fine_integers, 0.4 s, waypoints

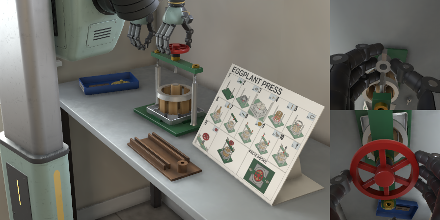R 505 27 281, 1 1 -100, -99 16 -1, 93, tips 0 -57 145, 23 48 146, 0 54 146, -23 50 147. L 540 240 239, 1 0 -100, 99 -16 1, 15, tips 0 15 144, 23 -11 145, 0 -18 147, -23 -11 145. Base. Camera -758 -1177 780, 65 65 -39, 71 -71 0
50543,2732,28109,-20240,23906,6,9324,0,-5652,14504,2303,4841,14615,0,5442,14623,-2303,4989,14676,53983,23963,23944,23869,20336,48,1548,0,1535,14417,2303,-1060,14464,0,-1784,14671,-2303,-1121,14496,0,0,0

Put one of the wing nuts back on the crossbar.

50557,2690,27772,-20403,23937,43,7843,0,-1758,14101,2303,2836,14484,0,3338,14540,-2303,3012,14589,53930,23962,23994,23974,20183,-13,154,0,-174,13697,2303,-392,14183,0,-103,13990,-2303,-372,14210,-6,-59,5
